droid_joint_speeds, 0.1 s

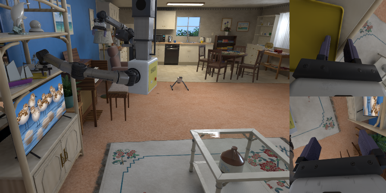R joints 146 13 -102 61 -33 101 -48, 442 -26 1459, 5 30 -95, 96 24 12, 94. L joints 107 44 -91 51 -71 83 -35, 693 400 1173, 34 -33 -88, -70 -71 0, 35. Torso joints 452. Base. Camera -548 1584 1539, 30 -89 -35, -95 -32 1

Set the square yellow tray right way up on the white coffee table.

[0.00, -0.01, 0.00, -0.01, 0.00, 0.00, 0.00, 0.00, 0.03, 0.01, 0.00, 0.03, -0.03, -0.03, 0.00, 1.00, -0.001, 0.000, 0.000, 0.00]
